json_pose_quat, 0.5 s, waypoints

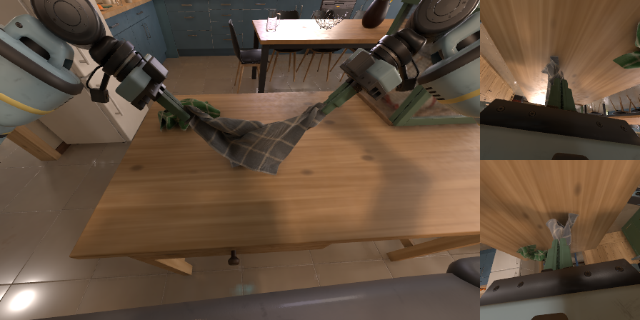R 559 -252 973, 1 58 -81, -100 0 -1, 2. L 562 98 972, -1 -57 -82, 100 0 0, 2. Base. Head -5 50. Camera 224 -7 1192, 64 -6 -77, -9 -100 0
{"right": {"position": [0.559, -0.252, 0.973], "rotation": [0.218, -0.674, 0.673, 0.214], "gripper": 0.002}, "left": {"position": [0.562, 0.098, 0.972], "rotation": [0.208, 0.676, 0.674, -0.212], "gripper": 0.002}, "base": [0.000, 0.000, 0.000], "head": [-0.087, 0.871]}

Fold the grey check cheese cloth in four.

{"right": {"position": [0.498, -0.256, 1.013], "rotation": [0.217, -0.675, 0.671, 0.217]}, "left": {"position": [0.513, 0.102, 1.012], "rotation": [0.207, 0.677, 0.673, -0.214], "gripper": 0.000}, "head": [-0.086, 0.869]}
